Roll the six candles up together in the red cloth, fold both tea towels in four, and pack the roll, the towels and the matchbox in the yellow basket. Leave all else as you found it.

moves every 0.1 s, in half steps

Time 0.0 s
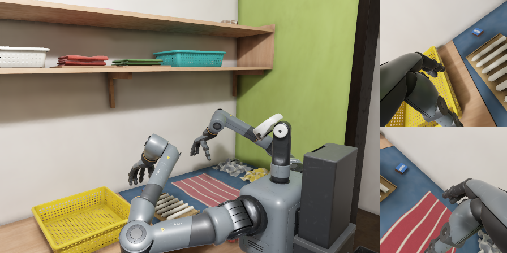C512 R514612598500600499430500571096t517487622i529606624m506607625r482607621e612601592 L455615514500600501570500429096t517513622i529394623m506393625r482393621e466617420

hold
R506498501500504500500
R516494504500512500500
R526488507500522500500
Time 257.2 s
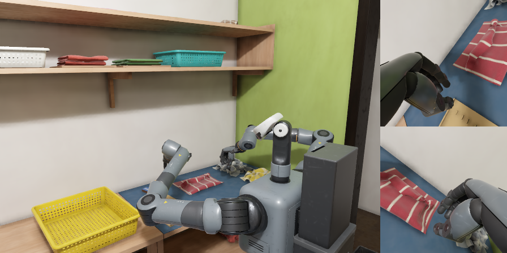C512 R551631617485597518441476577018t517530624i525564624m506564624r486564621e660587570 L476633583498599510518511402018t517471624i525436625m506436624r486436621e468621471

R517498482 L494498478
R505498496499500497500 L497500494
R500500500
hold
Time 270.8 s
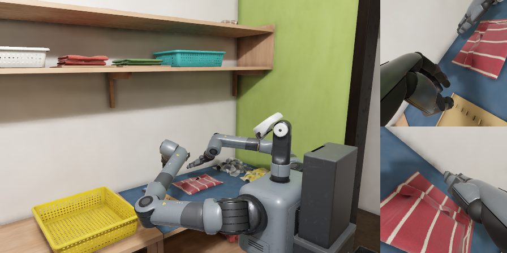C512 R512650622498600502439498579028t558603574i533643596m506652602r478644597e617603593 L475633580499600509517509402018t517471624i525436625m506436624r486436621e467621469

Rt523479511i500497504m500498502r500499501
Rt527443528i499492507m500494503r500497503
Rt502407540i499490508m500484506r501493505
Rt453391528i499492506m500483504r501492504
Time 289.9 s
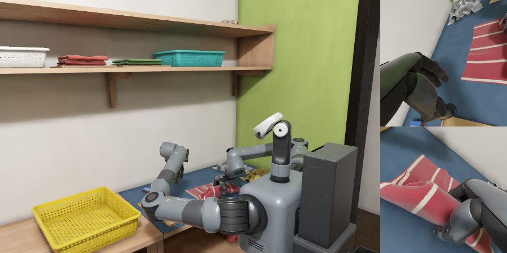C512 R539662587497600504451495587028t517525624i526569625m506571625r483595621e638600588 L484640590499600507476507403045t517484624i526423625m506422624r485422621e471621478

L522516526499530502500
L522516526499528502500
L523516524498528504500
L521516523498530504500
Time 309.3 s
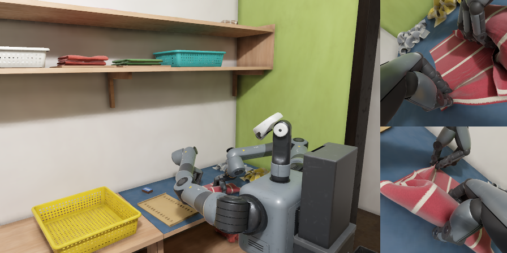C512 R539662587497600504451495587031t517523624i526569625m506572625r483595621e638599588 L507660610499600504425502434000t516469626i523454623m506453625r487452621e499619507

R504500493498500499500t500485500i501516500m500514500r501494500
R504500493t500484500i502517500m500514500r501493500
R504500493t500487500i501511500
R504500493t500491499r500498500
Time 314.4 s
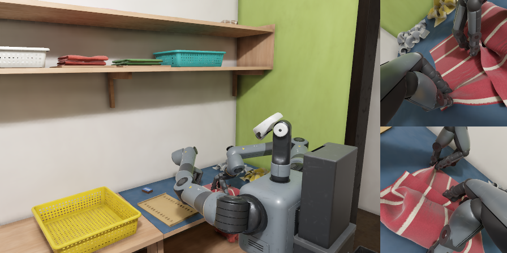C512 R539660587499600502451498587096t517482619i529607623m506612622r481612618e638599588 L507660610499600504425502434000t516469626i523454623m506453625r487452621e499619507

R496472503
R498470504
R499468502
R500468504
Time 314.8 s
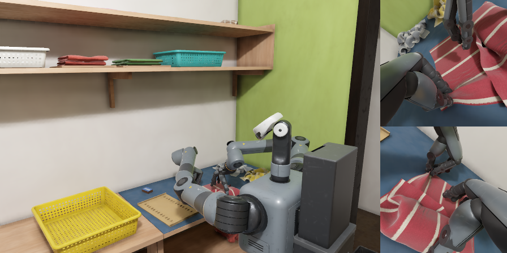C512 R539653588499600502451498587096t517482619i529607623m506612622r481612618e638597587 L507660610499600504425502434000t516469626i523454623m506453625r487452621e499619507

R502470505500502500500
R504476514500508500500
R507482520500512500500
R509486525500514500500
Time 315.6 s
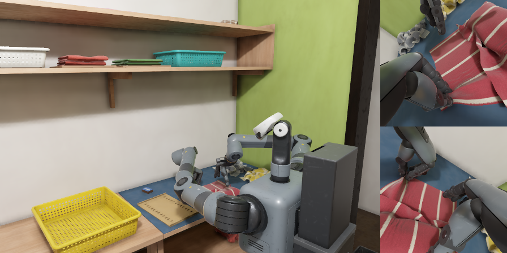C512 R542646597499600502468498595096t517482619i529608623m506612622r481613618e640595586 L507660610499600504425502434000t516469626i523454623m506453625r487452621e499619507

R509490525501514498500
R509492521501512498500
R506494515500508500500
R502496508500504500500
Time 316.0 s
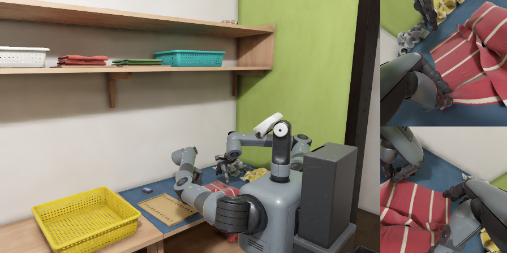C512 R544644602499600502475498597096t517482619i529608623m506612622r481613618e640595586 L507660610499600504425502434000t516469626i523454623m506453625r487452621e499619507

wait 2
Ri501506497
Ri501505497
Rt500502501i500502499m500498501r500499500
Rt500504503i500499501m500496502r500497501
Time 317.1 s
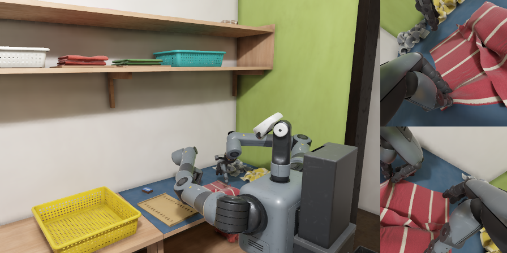C512 R544644602500600502475498597096t517487622i529606623m506607625r482608621e640595586 L507660610499600504425502434000t516469626i523454623m506453625r487452621e499619507

R500500500500502500500t500503501i500497501m500497500r500497500
R501500507500508500500t499508502i499492502m500492500r501491500
R500502516500514500500t499513502i499489501m500488500r501488500
R500502525500522500500t500515501i499488500m500488500r501489500
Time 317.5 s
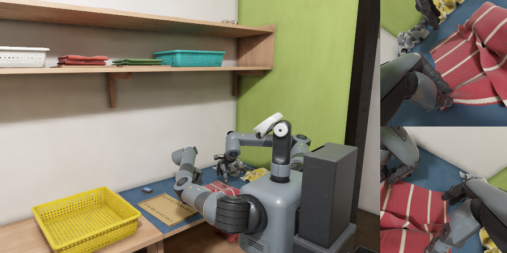C512 R544644603500600502481498598087t517495624i528598625m506599625r483598621e638595587 L507660610499600504425502434000t516469626i523454623m506453625r487452621e499619507

R501502532500530500500t500511500i499490500m500488500r501489500
R501504535500532500500t500509500i499489500m500488500r501489500
R501504535500532500500t500511500i499489500m500488500r501489500
R501504535500532500500t500501500i500501500m500501500r500495500
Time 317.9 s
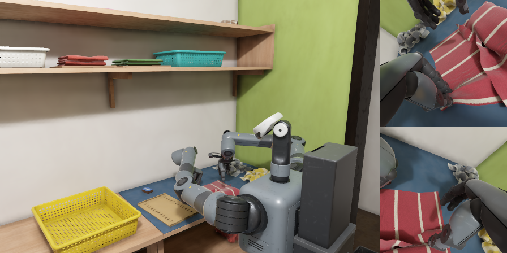C512 R544645611500600501504499600058t517509624i527583625m506584625r484584621e633597589 L507660610499600504425502434000t516469626i523454623m506453625r487452621e499619507

R500504534500532500500t500509500i500498500m500499500r500496500
R499504536500532500500t500499500i500497500m500497500
R500504537500532500500t500502500i500496500r500497500
R501506535500532500500t500502500i500496500m500496500
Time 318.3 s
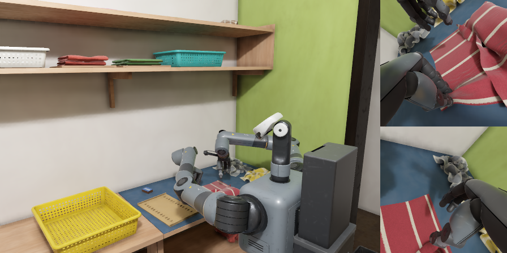C512 R544646618500600501525499597052t517513624i527581625m506582625r484581621e626599591 L507660610499600504425502434000t516469626i523454623m506453625r487452621e499619507

R498508533500532500500t501512498i500494499m500498499r500498500
R493514530500532500500t500500499i500498500m500498500
R490522526502532501500t500499500m500499500
R487530523502532501500e459512505
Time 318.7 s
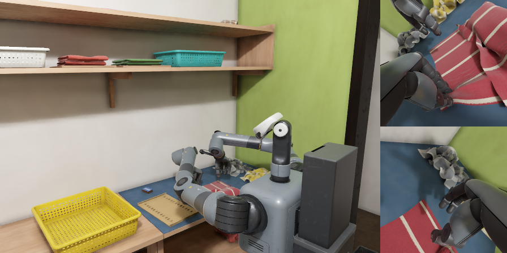C512 R543649626500600501551499586046t517516623i526578625m506578625r485579621e618602592 L507660610499600504425502434000t516469626i523454623m506453625r487452621e499619507

R486532522500532500500t500499500e453502502
R484532521500532500500e450498500
R484530521500530500500e453504499
R488524518500524500500e462502498
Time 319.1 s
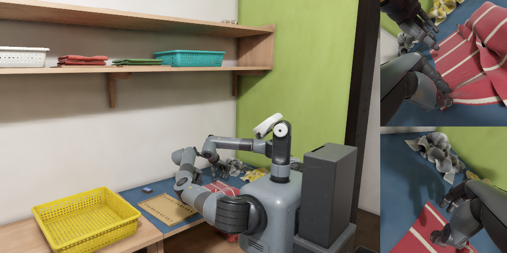C512 R539657630501600500571499571047t517515623i526578625m506578625r485579621e608602593 L507660610499600504425502434000t516469626i523454623m506453625r487452621e499619507

R492518511502518501500e471500498
R495508504
R499502502500502500500
hold
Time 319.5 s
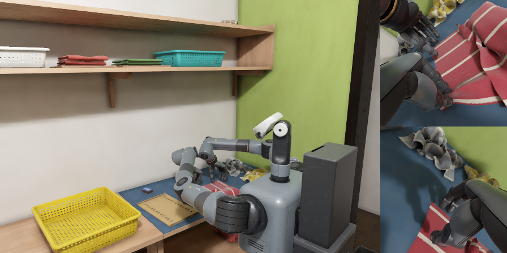C512 R538659632501600500576499565047t517515623i526578625m506578625r485579621e604602592 L507660610499600504425502434000t516469626i523454623m506453625r487452621e499619507

hold
hold
R498500499
R497502501
R497506501
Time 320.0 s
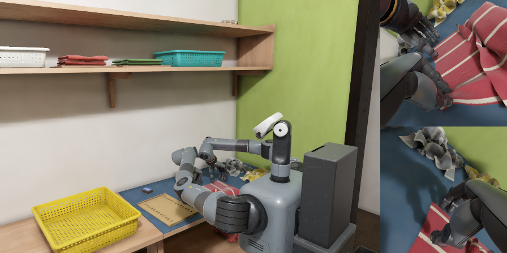C512 R538660632501600500576499565047t517515623i526578625m506578625r485579621e604603592 L507660610499600504425502434000t516469626i523454623m506453625r487452621e499619507

R497508501
R497510501
R497510501
R498506499
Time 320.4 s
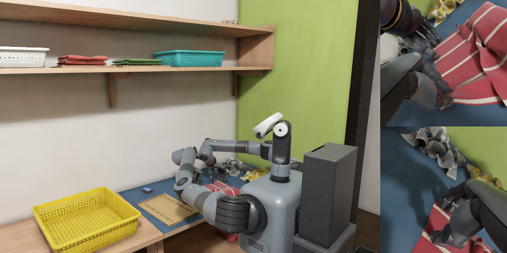C512 R537662633501600500576499565047t517515623i526578625m506578625r485579621e603604592 L507660610499600504425502434000t516469626i523454623m506453625r487452621e499619507

R498504499
hold
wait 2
R500502500
R500504500
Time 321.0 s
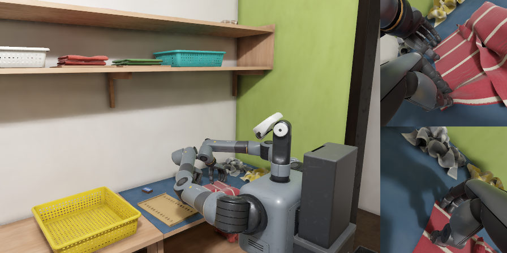C512 R537662633501600500576499565047t517515623i526578625m506578625r485579621e603604592 L507660610499600504425502434000t516469626i523454623m506453625r487452621e499619507

R501506498
R501508498
R500510500
R500510500500500500500
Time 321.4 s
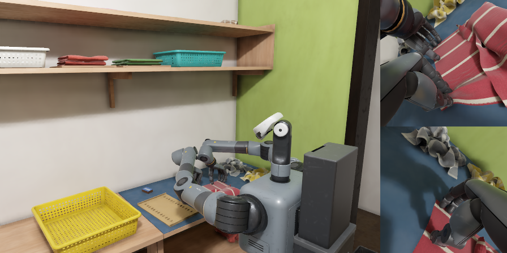C512 R537663633500600501576499565047t517515623i526579625m506579625r485579621e603604592 L507660610499600504425502434000t516469626i523454623m506453625r487452621e499619507

R500508500i500500499
hold
hold
Rt499499501
hold
R500510500i500500501
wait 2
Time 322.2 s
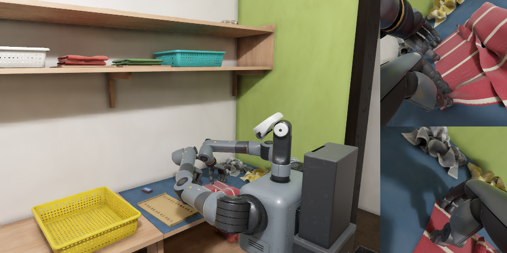C512 R537662633499600501576500565046t517516624i526579625m506579624r485579621e603604592 L507660610499600504425502434000t516469626i523454623m506453625r487452621e499619507

R500510500497500501500t499498500
hold
R500510500497498501500
hold
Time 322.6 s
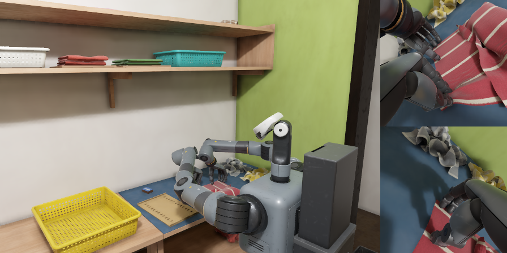C512 R537662633499600500576501565048t516514624i526579625m506579624r485579621e603604592 L507660610499600504425502434000t516469626i523454623m506453625r487452621e499619507

Rt501500500
Rt501501500
R500510500
Ri500500499
Rt500503500i500497500m500497501r500497500
R499510497500500500500t500505500i500495500m500495500r500495500
R496510495r500495500
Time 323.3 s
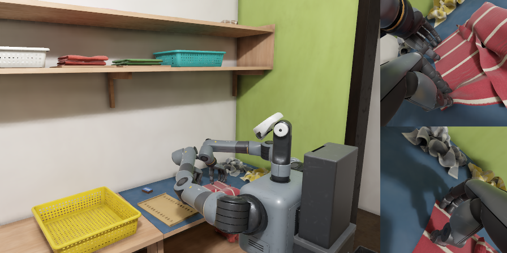C512 R537662632499600500576500565044t517516624i526576625m506578625r485575621e603604592 L507660610499600504425502434000t516469626i523454623m506453625r487452621e499619507

R494510494t500505500i500495500m500499500r500495500
R494510494t500505500i500495500r500494500
R494510494t500505500i500495500r501494500
R492510493t500505500i499494500m500499500r501494500
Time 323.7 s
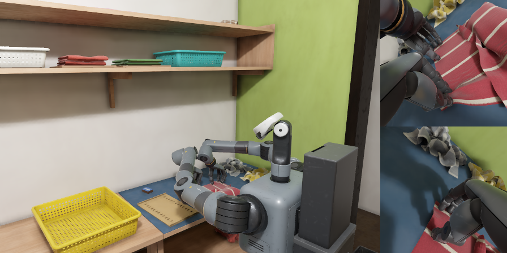C512 R536662632499600500576501565038t517521624i526572625m506580625r486568621e603604592 L507660610499600504425502434000t516469626i523454623m506453625r487452621e499619507

R492510493t500506500i499494500m500499500r501494500
R492510493t500505500i500498500r501494500
R492510493t500506499i500497499r501494500
R492510493t500506500r501494500
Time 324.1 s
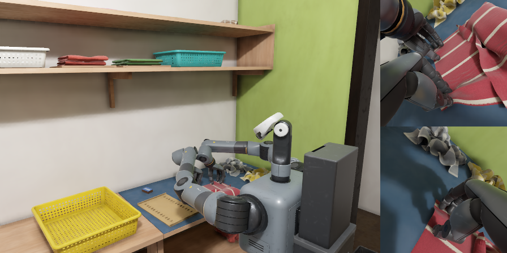C512 R535662631499600501576500565034t517527624i526576626m506579625r486561621e602604592 L508660610499600504425502434000t516469626i523454623m506453625r487452621e499619507

R491510495i500496499r501494500
R493510496t500505500i500497499r501494499
R494510494t500505500r501494499
R494510494t500505500r501494500
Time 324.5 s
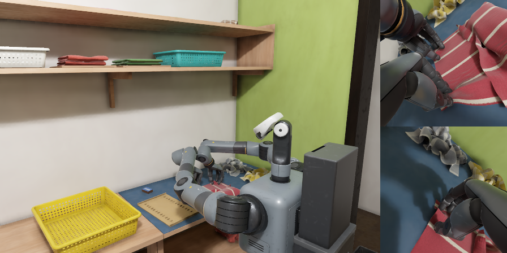C512 R534662630499600500576501565028t517532624i526573625m506581625r487554621e601604592 L507660610499600504425502434000t516469626i523454623m506453625r487452621e499619507

R494510494t500504500m500499500
R494510494t500505500m500499500r500495500
Rt500505500m500499500
Rt500505500m500499500
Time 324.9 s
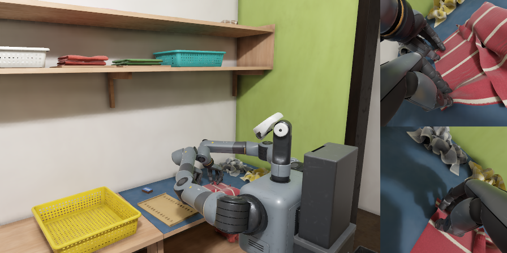C512 R533662629499600500576501565024t517538624i526573624m506585625r487548621e600604592 L507660610499600504425502434000t516469626i523454623m506453625r487452621e499619507

R498510499t500505500m500499500
Rt500506499
Rt500507499m500499500
Rt500506498i500498500m500498500r498523501
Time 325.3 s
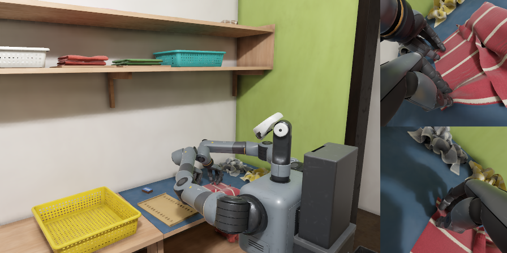C512 R532662628499600500576501565021t517541624i526573624m506586625r487548621e600604592 L507660609499600504425502434000t516469626i523454623m506453625r487452621e499619507

Rt501511496i500495500m500496500r498526500
Rt502514494i499493499m500494499
hold
Ri500496499r500502500
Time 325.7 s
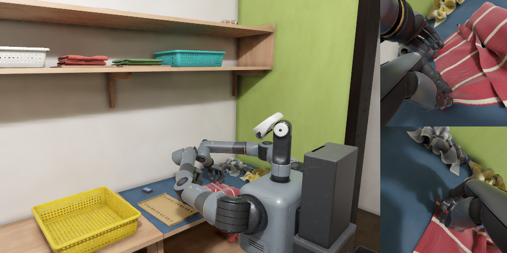C512 R533663629499600500576500565007t518552620i525568624m506583624r485573621e600605592 L508660610499600504425502434000t515468626i523454623m506453625r487452621e499619507

hold
Rt500503499
hold
hold
R499506497
R499504497
hold
hold
hold
hold
R500504500
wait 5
R500500500t500499500i500498499
R501498503t499484503i500503500r500503500
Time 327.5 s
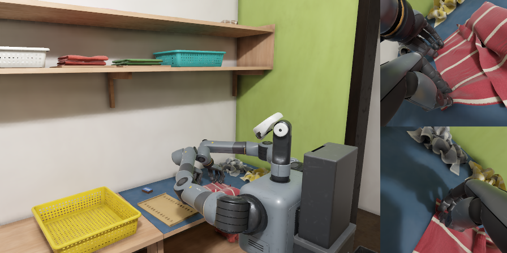C512 R533663629499600500576501565006t518551620i525568624m506581624r485573621e600604592 L507660610499600504425502434000t515468626i523454623m506453625r487452621e499619507

R504496505t499468504i501510501m500499501r499506500
R506492506500502500500t499465503i501512501r499507500
R506490506
R508492507
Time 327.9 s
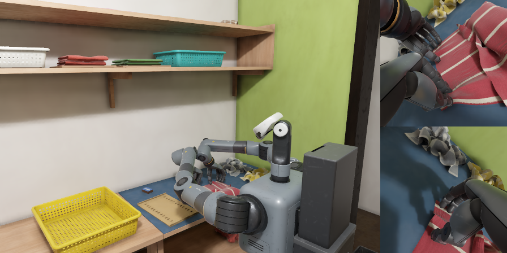C512 R534661630499600500576501564047t517516624i527579625m506580625r484580621e601604592 L507660610499600504425502434000t515468626i523454623m506453625r487452621e499619507

R510494508
R510494508
R510496508
R510498508
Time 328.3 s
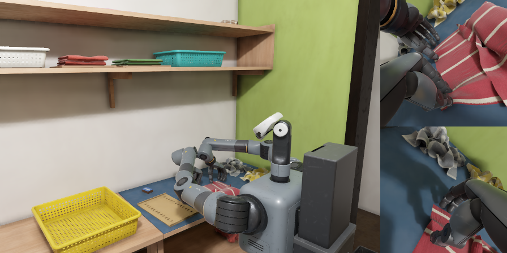C512 R536660632499600500576501564049t516514624i527580625m506580625r484580621e602603592 L507660610499600504425502434000t515468626i523454623m506453625r487452621e499619507

R508498507
R505498503
hold
hold
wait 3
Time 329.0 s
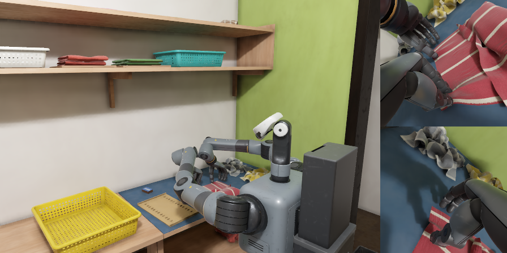C512 R537660633499600500576501564049t516514624i527580625m506580625r484580621e603603592 L507660610499600504425502434000t515468626i523454623m506453625r487452621e499619507

R500502500498500499500t500497500i500503500m500503500r500503500
R500504500
R501506498i500502500m500502500r500502500
R501508498
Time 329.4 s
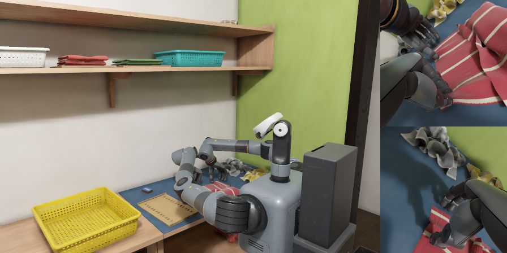C512 R537661633500600499576501564054t516512624i527582625m506583625r484583621e603603592 L507660610499600504425502434000t515468626i523454623m506453625r487452621e499619507

R501508498
R500508500
R500506500
R501504498
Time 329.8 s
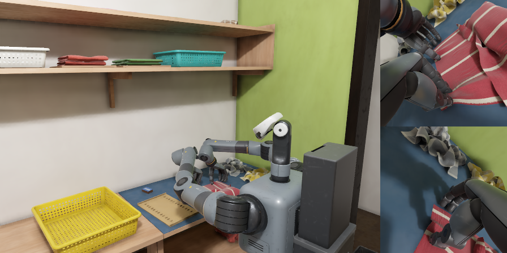C512 R537662633500600499576501564054t516511624i527582625m506583625r484583621e603604592 L507660610499600504425502434000t515468626i523454623m506453625r487452621e499619507

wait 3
R500502500
R500504500
hold
Rt501499499
R500506500
hold
hold
Rt499500500
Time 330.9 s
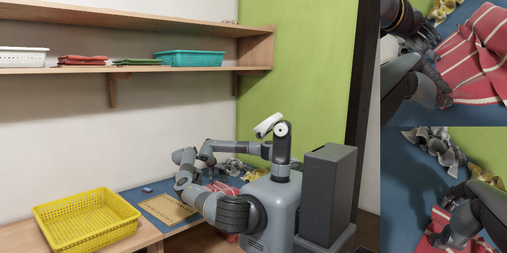C512 R538663632500600499577501564055t517511623i527582624m506582624r484583621e603604592 L507660610499600504425502434000t515468626i523454623m506453625r487452621e499619507

hold
hold
Rt500500501
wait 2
R496506498t500505500i500495500m500495500r500495500
R495506497
R494506494i500495500r500495500
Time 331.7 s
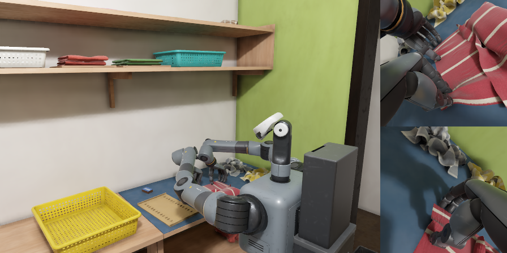C512 R537663632499600499577501564050t517513624i526579625m506580624r485578621e603604592 L507660610499600504425502434000t515468626i523454623m506453625r487452621e499619507

R494506494t500504500i500495500m500495500r500495500
R494506494t500504500m500495500r500495500
R494506494t500504500i500495500m500495500r500495500
R494506494t500504500m500495500r500495500
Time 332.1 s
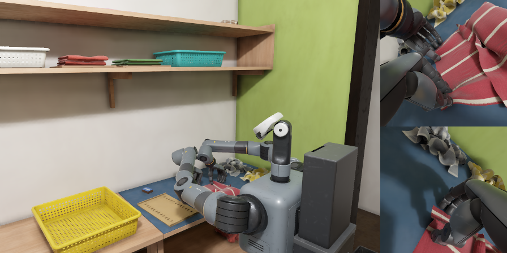C512 R536663631499600499577501564042t517518624i526577625m506575624r485573621e602604592 L507660610499600504425502434000t515468626i523454623m506453625r487452621e499619507

R494506494t500504500i500495500m500495500r500495500
R494506494t500504500m500495500r500495500
R494506494t500504500i499495500m500495500r500495500
R494506494t500504500i499494500m500495500r500495500
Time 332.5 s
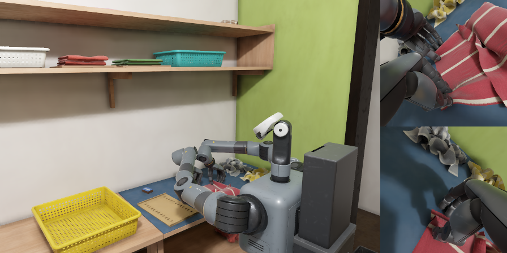C512 R535663630499600499577501564033t517522624i526576625m506568625r486567621e601604592 L507660610499600504425502434000t515468626i523454623m506453625r487452621e499619507

R494506494t500504500m500495500r500495500
R494508494t500504500i499493499m500495500r500495500
R492508493t500504500i499492499m500495500r500494500
R492508493497498501500t500505500m500495500r500494500
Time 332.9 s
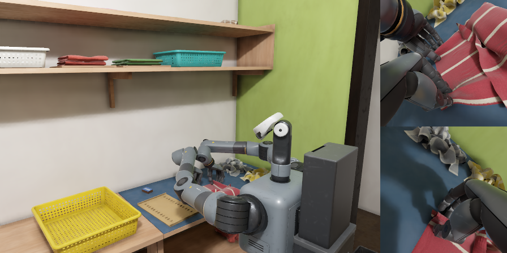C512 R534663629499600499577501564021t517528623i526571625m506561625r486559621e600604592 L507660610499600504425502434000t515468626i523454623m506453625r487452621e499619507

R493506496i499494500m500495500r501494500
R493506496t500503500m500495500r501494500
R492508493t500504500i499493500m500495500r501494500
Rt500505500i499491499m500495500r501494500
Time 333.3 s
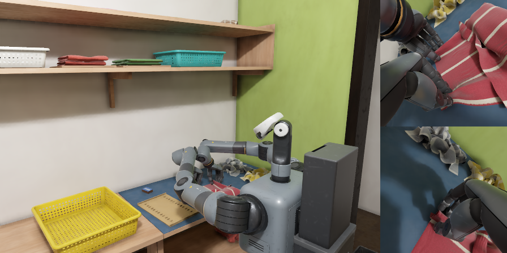C512 R534662629499600500577501564015t517532624i526572626m506555625r487552621e600604592 L508660610499600504425502434000t515468626i523454623m506453625r487452621e499619507

R495508497t500504500i499490499m500494500r500495499
Rt500505500i499488499m500494500
Rt500505500i499489499m500494500
Rt500505500i499487498r500499500
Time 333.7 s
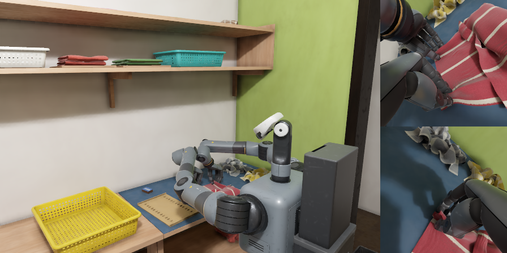C512 R534662629500600500577501564006t517536624i525566626m506550626r487548621e600604592 L508660610499600504425502434000t515468626i523454623m506453625r487452621e499619507

Rt500506500i499487498
Rt500507499i499491499
Rt500503499i499494500
Ri499493499m500496498
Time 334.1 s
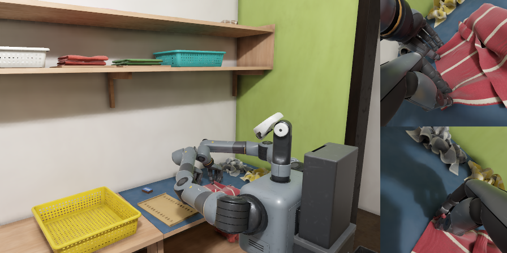C512 R533662629499600499576501565000t517536625i524556626m506551627r487548621e600604592 L507660610499600504425502434000t515468626i523454623m506453625r487452621e499619507

Rt500510497i500495498m500495497
Rt501518494i499492496m500493496
Rt502525491i499489495m500491496
Rt503525490i499489495m500490495
hold
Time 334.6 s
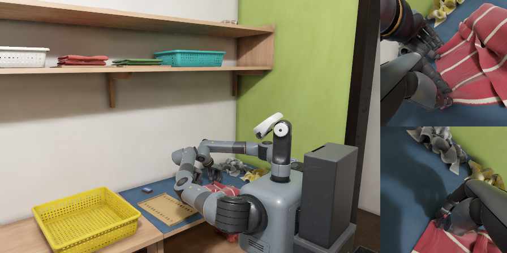C512 R533662629499600499576501565000t516539624i524553624m506551626r487548621e600604592 L507660610499600504425502434000t515468626i523454623m506453625r487452621e499619507

R498508499t503523491i499490496 Lt503477493
R499506497t503522492i499491497m500490496 Li499507497
R500502496t503521493i499492497m500491496e500494500 L500500500
R500498496t503520493e501484498 L503498499t503476492
R503494495503500499500e501482498 L503496499
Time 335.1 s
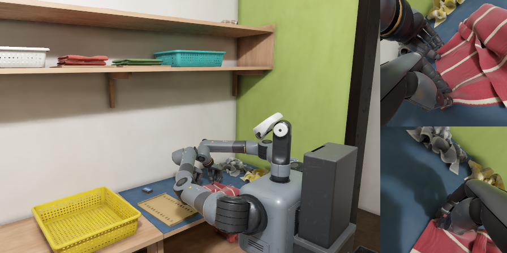C512 R533662628499600499576501565000t516539624i524553625m506551626r487548621e600603592 L508660610499600504425502434000t515468626i523454623m506453625r487452621e499619507

R504490493e504492500 L503496499
R503488495t502519493e504494500 L504496497
R504492497i499492497e503490499 L502498496502500501500
R502494496e503492499
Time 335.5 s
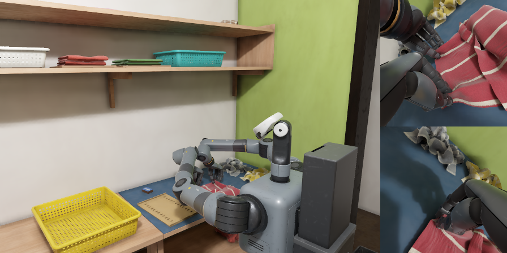C512 R534660627500600500576500565000t516539624i524553625m506551626r487548621e600601592 L508659609499600504425502434000t515468625i523454623m506452625r487452621e498620506

Rm500491496e498492499
R500498500
L502498501
hold
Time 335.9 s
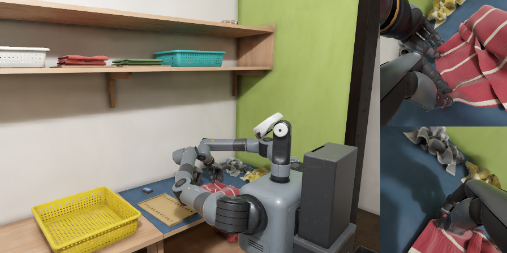C512 R534660627500600500576500565000t516539624i524553625m506551627r487548621e600599591 L508659609499600504425502434000t515468625i523454623m506452625r487452621e497620506

L500500500
Rt502518494
R501496498 L501496498
R502490496502500501500 L503492495501502503500
R504484493505500503500 L504486493503500504500
